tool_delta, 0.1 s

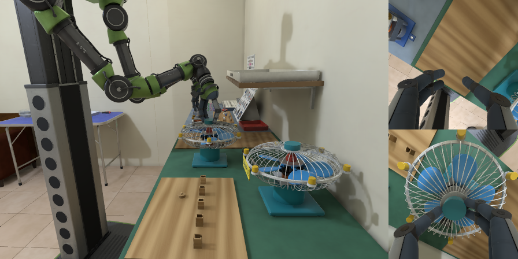R 60 213 971, 1 100 -2, -59 2 81, 40, tips 0 -29 146, 12 29 147, -12 28 146. L 21 224 1307, 0 100 0, 45 0 -89, 32, tips 0 25 145, 12 -24 146, -12 -24 146. Base. Camera 407, -1 25 97, 100 3 0

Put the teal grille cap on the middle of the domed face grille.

R501501500500500500510t500494500i500506500m500506500 L500500500500500500501t500500500i500500500m500500500 B500500500
